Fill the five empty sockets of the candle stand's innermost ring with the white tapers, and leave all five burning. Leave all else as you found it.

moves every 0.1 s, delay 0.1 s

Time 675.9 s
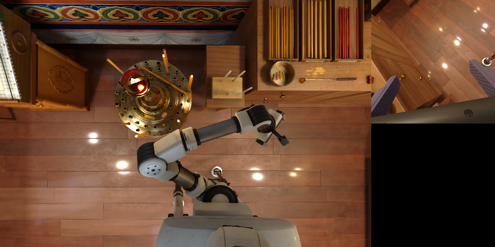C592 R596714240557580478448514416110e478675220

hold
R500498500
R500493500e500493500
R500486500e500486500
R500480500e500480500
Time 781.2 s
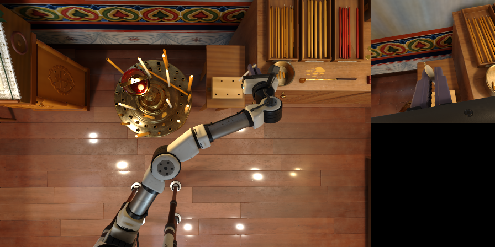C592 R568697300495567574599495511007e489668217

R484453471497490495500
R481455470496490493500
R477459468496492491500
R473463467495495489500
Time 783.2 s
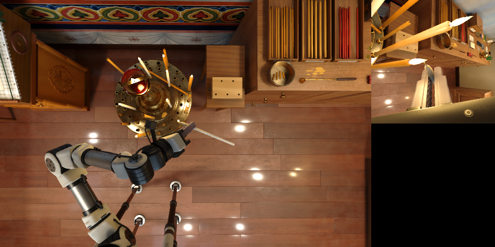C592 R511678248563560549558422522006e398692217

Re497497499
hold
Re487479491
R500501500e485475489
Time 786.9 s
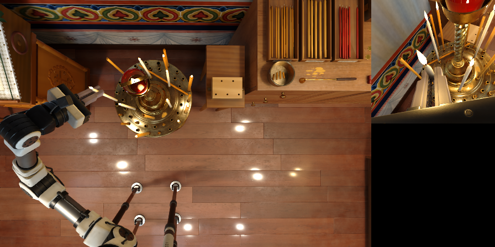C592 R444667279558566548563501422006e380697202

R525522525500515498500
R515524513500509498500
R506521505501504499500
R501512501
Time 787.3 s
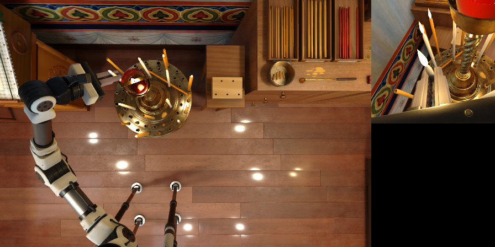C592 R453676288567564537549499413006e385702207

R501504500500500500500
hold
R500500499
hold
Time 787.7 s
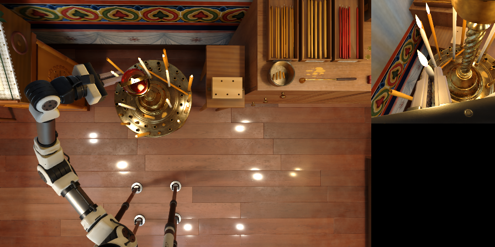C592 R453678288568564537548500412006e385703206

R500501500
R501504500
R501505500
R500505500
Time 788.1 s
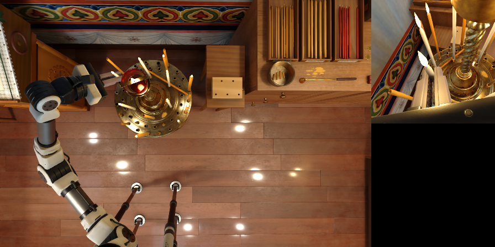C592 R453679288568564537548500412006e385703206

R500504500
R500504500
R500504500
R500504500
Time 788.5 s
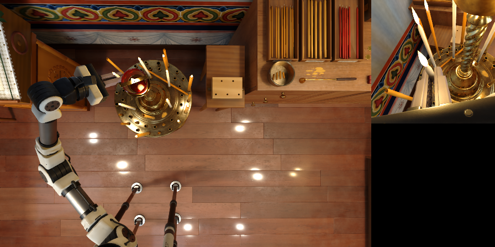C592 R453681288568564537548500412006e385705206

R500503500
hold
hold
hold
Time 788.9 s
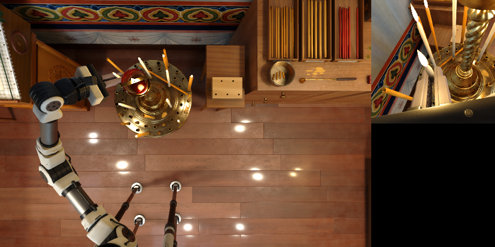C592 R453682288568564537548500412006e384706205

R500506500
R500510500
R500510500
R500506500
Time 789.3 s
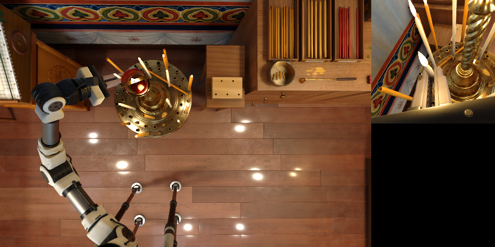C592 R453685288568564537548500412006e384708205

R500503500
hold
hold
R500502501500500500516
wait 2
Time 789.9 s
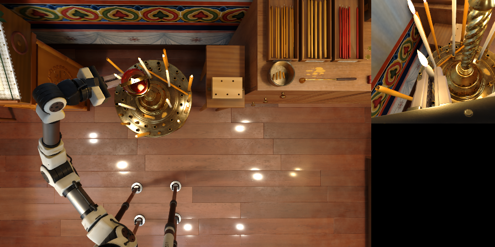C592 R453685288568564537548500412006e384708205

hold
hold
hold
R499499499
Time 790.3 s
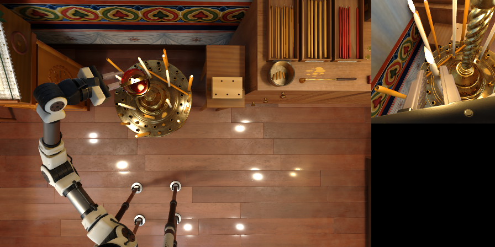C592 R453686288568564537548500412022e384709205

R495495497
R489489494
R484485491
R482484490
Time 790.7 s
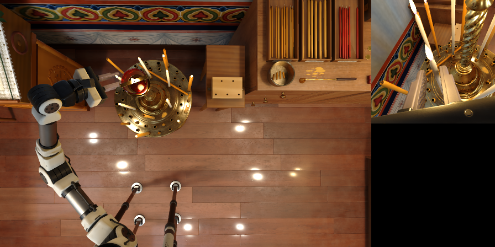C592 R449682286568564537548500412022e382707203

R489489494
R496496498
hold
hold
R491498493500495501500
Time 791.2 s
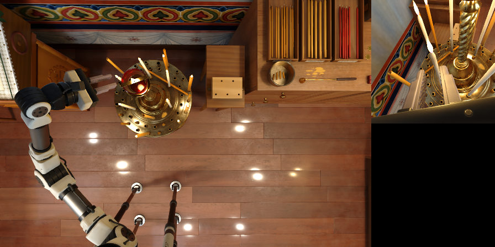C592 R446679284568564537548500412022e381705202

R481497486500490501500
R472495478500485501500e482506476
R466495473501482501540
R462495469501481502540
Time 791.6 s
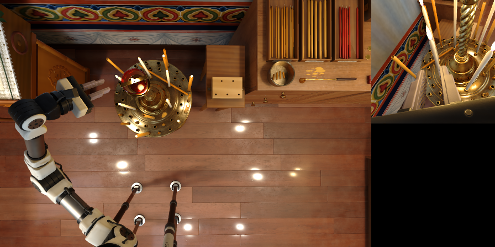C592 R439678279561564546559500420022e376706196

R460495467500481502540
R460494467499482501540
R460494467499483500538
R460495467499485499500
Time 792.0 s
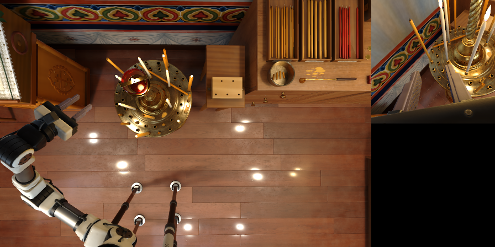C592 R420675263543565563581502442053e365708176

R462495468499486499500
R467496472500488499500e492505472
R473496477500491499500e495506479
R479497482500493499500
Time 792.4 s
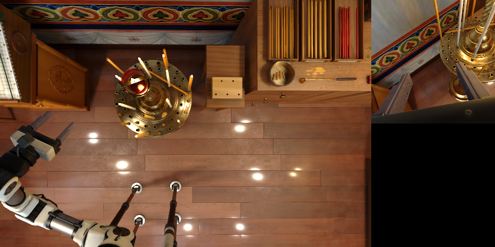C592 R405673250531565570591501459070e361710164

R485498487500495499500
R492499493
R497500498500499500500
hold
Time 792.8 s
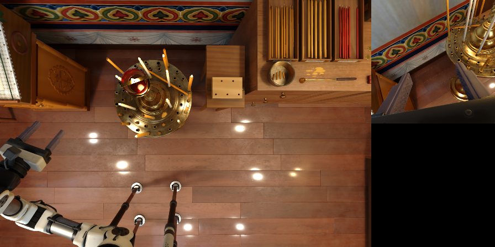C592 R399673246527564572594500465070e360711160

hold
hold
hold
hold
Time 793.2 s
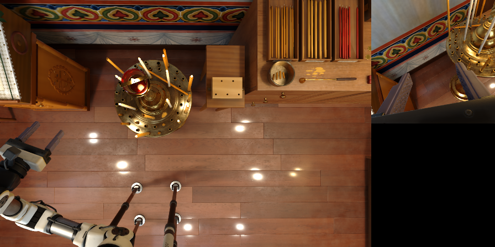C592 R399673246527564572594500465070e360711160

hold
hold
hold
hold
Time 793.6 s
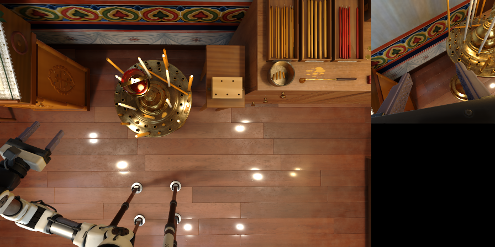C592 R399673246527564572594500465070e360711160

done
